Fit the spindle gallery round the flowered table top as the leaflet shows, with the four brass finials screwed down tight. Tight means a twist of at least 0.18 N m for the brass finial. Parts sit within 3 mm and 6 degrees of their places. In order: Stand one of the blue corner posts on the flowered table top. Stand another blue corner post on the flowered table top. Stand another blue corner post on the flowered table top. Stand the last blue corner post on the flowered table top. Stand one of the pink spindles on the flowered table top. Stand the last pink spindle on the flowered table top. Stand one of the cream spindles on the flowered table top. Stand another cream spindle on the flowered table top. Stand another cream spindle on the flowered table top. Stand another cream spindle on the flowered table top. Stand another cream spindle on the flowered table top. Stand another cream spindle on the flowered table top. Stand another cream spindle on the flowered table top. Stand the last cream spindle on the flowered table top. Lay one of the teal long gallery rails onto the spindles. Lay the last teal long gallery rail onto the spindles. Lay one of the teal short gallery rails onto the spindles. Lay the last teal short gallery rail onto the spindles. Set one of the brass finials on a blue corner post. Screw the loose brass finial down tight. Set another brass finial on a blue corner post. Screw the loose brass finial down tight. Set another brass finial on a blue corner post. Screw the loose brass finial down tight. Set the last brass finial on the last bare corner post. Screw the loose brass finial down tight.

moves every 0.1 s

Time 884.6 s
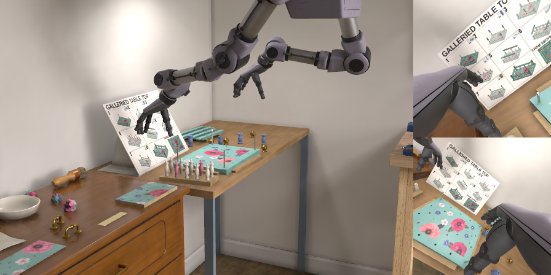C513 R542585790500600500411500546096t515488623i526605624m505606625r484606622l460602603e637546746 L451611740500600500589500454096t515512623i526395624m505394625r484394622l460398603e518535665

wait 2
Rr501490501l500498501
Rr504458494l505476507
Rr505437467l511447495
Rr503450447l512440467
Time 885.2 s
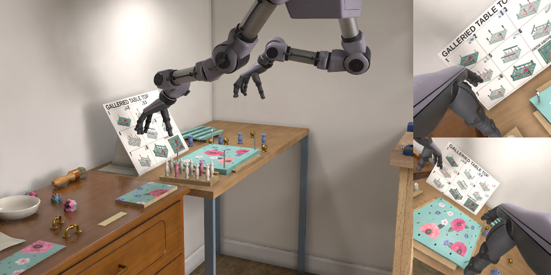C513 R542585790500600500411500546096t515488623i526605624m505606625r487576620l464587609e637546746 L451611740500600500589500454096t515512623i526395624m505394625r484394622l460398603e518535665

Rr501479458l507462454
Rr500496480l501490466
Rr500499493l499502485
Rr500500495l500501494
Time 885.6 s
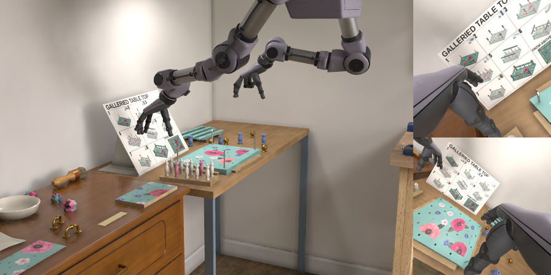C513 R542585790500600500411500546096t515488623i526605624m505606625r489539570l473538563e637546746 L451611740500600500589500454096t515512623i526395624m505394625r484394622l460398603e518535665

R504500498t500503501i500497501m500496500r500501496 L496499495500499500500
R511499494t500507501i499493501m500493500 L491497487499497501500
R520499489t500510501i499490501m500490500l500500499 L484494475498495502500
R528499486t500511500i499490500m500489500 L479491465497493503500
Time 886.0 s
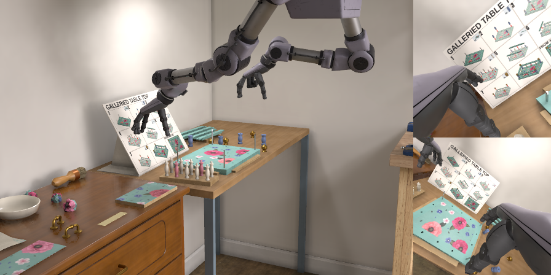C513 R545585788500600500411500546089t515495624i525598626m505599625r489540566l473537560e642543746 L448610735499600499591501458096t515512623i526395624m505394625r484394622l460398603e519537663

R529502486t500510500i499490500m500489500 L476488456497491504500
R522505489t500510500i499490500m500489500 L478486453497491504500
R512506493t500511500i499490500m500490500 L480484452496491504500
Rt500511500i499490500m500489500 L482482452496491504500
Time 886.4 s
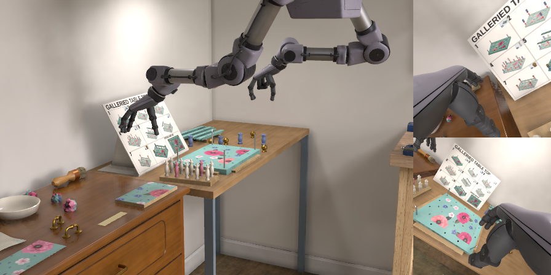C513 R555586783500600500411500546063t515508624i524585626m505585625r489540566l473537560e653536745 L439604717494600494595504469096t515512623i526395624m505394625r484394622l460398603e522544653

R501501500t500511500i499490500m500489500 L487480452496492504500
Rt500510500i499489500m500489500 L491478452496492505500
Rt500509500i499495500m500495500 L495476453496492505500
Rt500502500i500495500m500496500 L497474453496493505500
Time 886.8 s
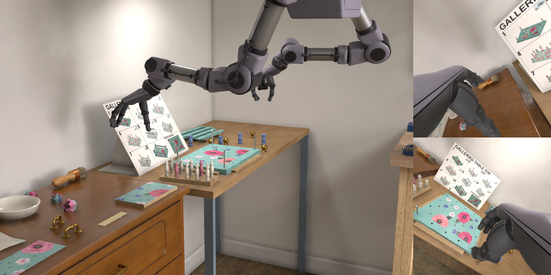C513 R555587783500600500411500546038t515520624i523573626m505573625r489540566l473537560e654536746 L434595697488599488598509480096t515512623i526395624m505394625r484394622l460398603e526549643

Rt500503500 L501472453496493504500
Rt500503499i500495499m500497499 L505470454497493504500
Rt501515497i499492498m500492498r500500498l500500498 L509469457497494504500
Rt500499500i500501500m500499500r500500501l500501500 L512468459497495505500
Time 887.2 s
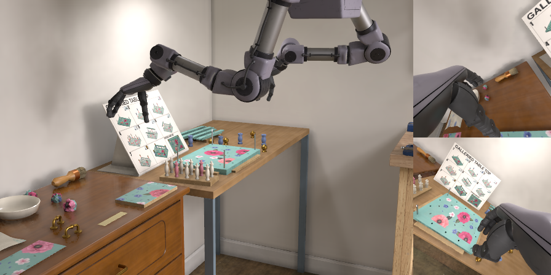C513 R555587783500600500411500546027t515526623i522567625m505568624r489540566l473537559e654536746 L436583678483597483598515488096t515512623i526395624m505394625r484394622l460398603e531553632

Rt500497501m500502501r500500501l500500501 L516466460496495505500
Rr500500501l500500501 L520466462497495505500
L522466466497496504500
L524467468497497504500
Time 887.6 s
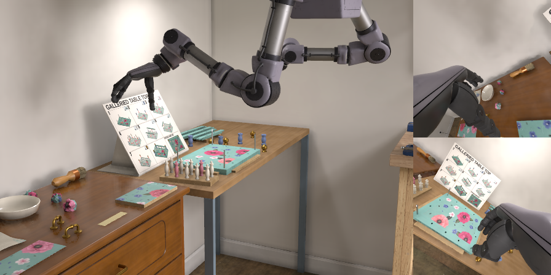C513 R555587783500600500411500546032t515524624i523570626m505570625r489540566l473538560e654536746 L443569662477595479597522494096t515512623i526395624m505394625r484394622l460398603e537555620

L523471474498498503500
L520478481498498503500
L512486489
hold
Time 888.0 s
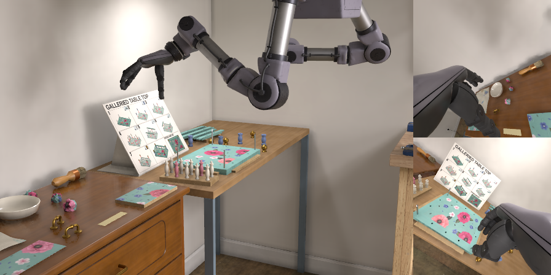C513 R555587783500600500411500546032t515523624i523570626m505570625r489540566l473538560e654536746 L451559654474593476596526496096t515512623i526395624m505394625r484394622l460398603e541556612

hold
L500500500
hold
B502496502
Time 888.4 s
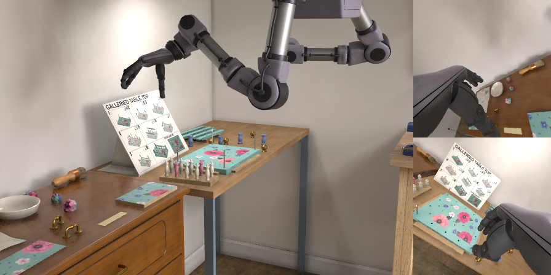C513 R555587783500600500411500546032t515523624i523570626m505570625r489540566l473538560e654536745 L451559654474593476597526496096t515512623i526395624m505394625r484394622l460398603e541556612

B507486509
B514473517
B521460525
B527450531
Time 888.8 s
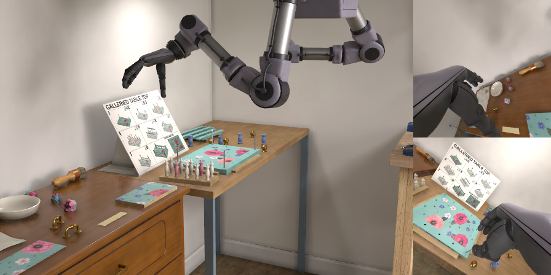C513 R550587792500600500409500542032t515523624i523570626m505570625r489540566l473538560e650536759 L452559658475593475597526500096t515512623i526395624m505394625r484394622l460398603e543556621

B530445534
L499500501 B530445534
B527449532
B523456529
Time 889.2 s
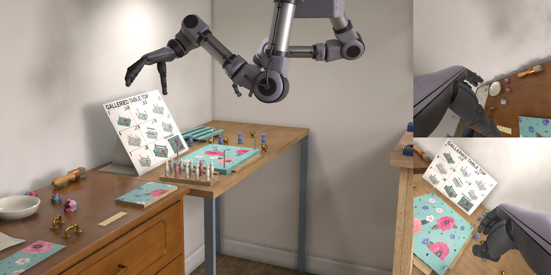C513 R537587813500600500406500533032t515523624i523570626m505570625r489540566l473538560e640536789 L452559671478593473596526509096t515512623i526395624m505394625r484394622l460398603e546556642

B517466522
B510480513
hold
hold
